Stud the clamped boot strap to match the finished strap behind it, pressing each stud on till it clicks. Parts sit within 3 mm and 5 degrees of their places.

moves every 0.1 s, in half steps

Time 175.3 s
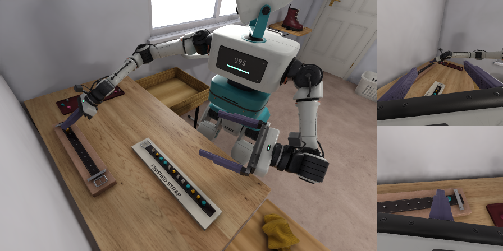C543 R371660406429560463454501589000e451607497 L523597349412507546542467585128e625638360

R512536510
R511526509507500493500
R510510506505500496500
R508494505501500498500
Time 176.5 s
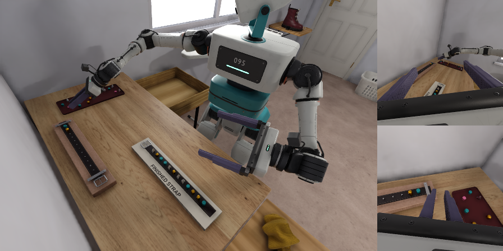C543 R371649437424561477470500596023e454595517 L523597349412507546542467585128e625638360

R497502624499522497500
R497506624499522497500
R498516622501520498500
R497528617501520498500
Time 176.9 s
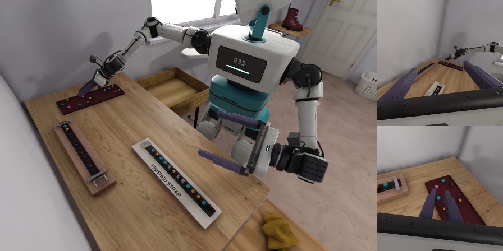C543 R371650461423562487484500599023e459583530 L523597349412507546542467585128e625638360

R497546598501518498500
R498562574501514498500
R499562539
R500552512
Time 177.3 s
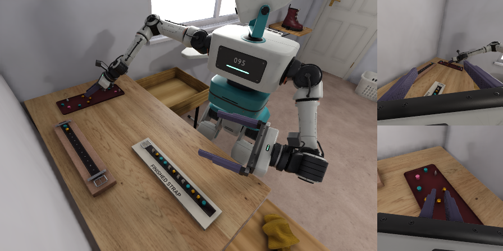C543 R370663477422563495494500600023e461580532 L523597349412507546542467585128e625638360

R502540501
R501528498
R501514498
hold
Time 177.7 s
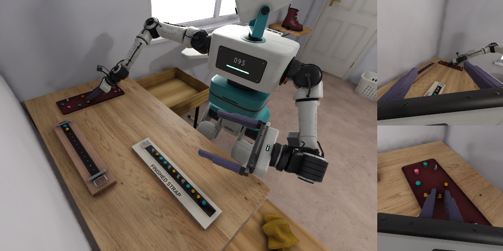C543 R370668477422563495494500600023e460584530 L523597349412507546542467585128e625638360

hold
R500500500500500500477
hold
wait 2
R500498500
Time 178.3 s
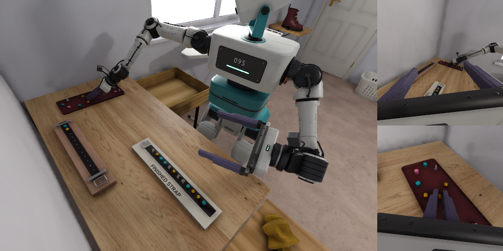C543 R370668477422563495494500600013e460584530 L523597349412507546542467585128e625638360

R500486500
R498468499
R502446489500498500500
R502430475500496500500
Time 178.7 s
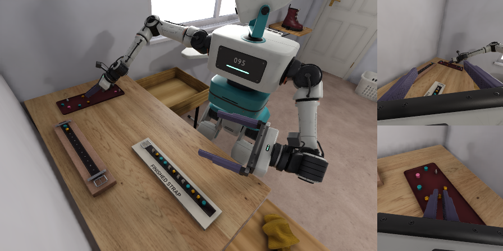C543 R370661476422563495493500600013e461580532 L523597349412507546542467585128e625638360

R504434441500490500500
R507448407500484500500
R509468389500482500500
R510484383500480500500
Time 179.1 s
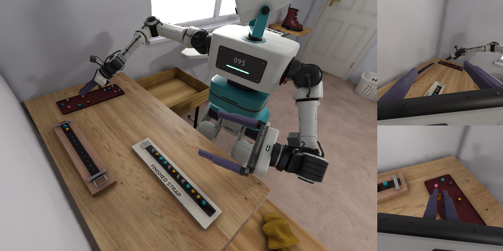C543 R372650458423563487483500599013e459584529 L523597349412507546542467585128e625638360

R509492382499478502500
R507496381499478502500e475546446
R510500381500480500500
R510500381500480500500
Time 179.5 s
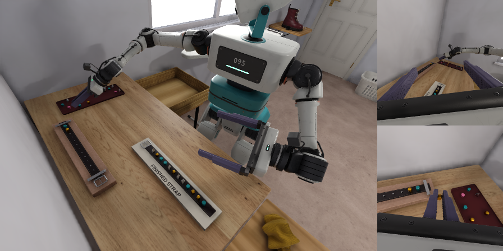C543 R374649432426563475468500595013e453595517 L523597349412507546542467585128e625638360

R510506383500478500500
R509508385499480502500
R509516399499482502500
R508522420500486500500
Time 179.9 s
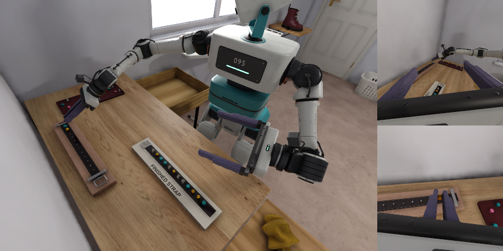C543 R376650409430563465455500589013e450603501 L523597349412507546542467585128e625638360

R504526453498492499500
R502526482497496501500
R501518498499498502500
hold
